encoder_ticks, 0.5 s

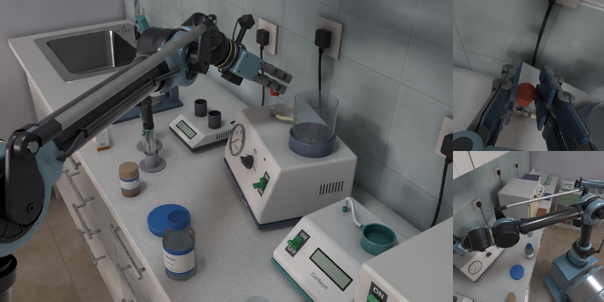R joints -83 19 92 137 -47 53, 495 856 253, 57 61 -54, 73 -68 0, 25. Camera 626 -154 711, -20 82 -54, 97 24 0
1106,2268,3094,3609,1514,2648,25

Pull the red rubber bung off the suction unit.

1105,2265,3078,3604,1516,2652,0
